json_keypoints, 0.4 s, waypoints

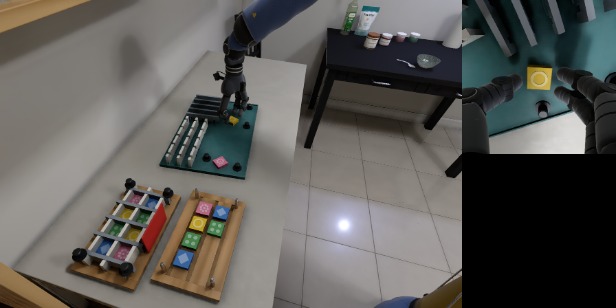R -67 -1112 44, 1 1 -100, -100 0 -1, 47, tips 0 -35 177, 15 34 178, -15 34 178. Base. Camera 598 -643 623, -58 -41 -70, -60 80 3
{"arm": {"points": [-68.7, -1113.2, 164.4, -33.8, -1112.4, 44.7, -101.0, -1112.4, 44.0], "thumb": [0.0, -35.4, 176.9], "index": [15.2, 34.3, 178.1], "middle": [-15.2, 34.2, 177.9]}, "base": [0.0, 0.0, 0.000]}

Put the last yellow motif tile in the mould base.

{"arm": {"points": [-69.1, -1113.2, 150.0, -34.4, -1112.7, 30.3, -101.7, -1112.7, 29.7], "thumb": [0.0, -35.6, 176.9], "index": [15.2, 34.5, 178.1], "middle": [-15.2, 34.4, 177.9]}, "base": [0.0, -0.1, 0.000]}
